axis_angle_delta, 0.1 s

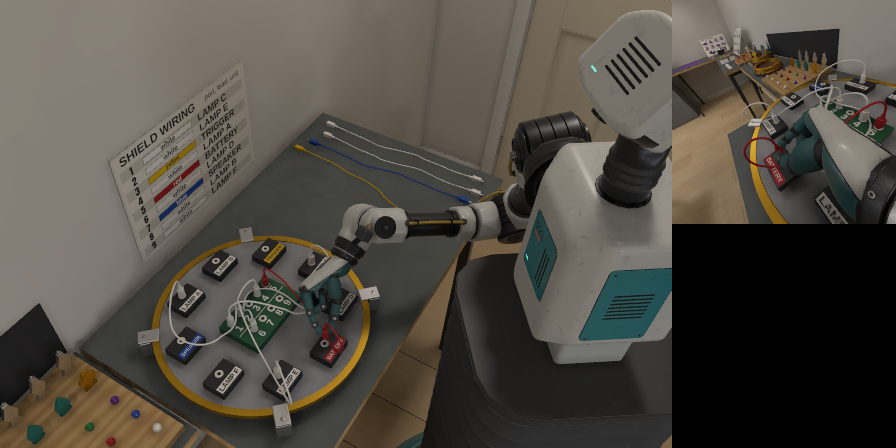R 373 -144 108, -6 76 -64, 100 9 1, 1, tips 14 36 125, 16 57 126, 7 45 62, -10 43 55, -22 42 51. Base. Camera 394 565 1142, -4 -69 -72, -100 6 0

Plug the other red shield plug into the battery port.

position: 0.1 0.0 -0.6; rotation: 0.24 0.97 -0.01 0.5; gripper: 0.0; thumb: 0.2 1.3 -0.4; index: 0.2 -1.3 -0.4; middle: 0.0 0.0 0.0; ring: 0.0 0.0 0.0; little: 0.1 -0.1 0.1
base: 0.0 0.0 0.0
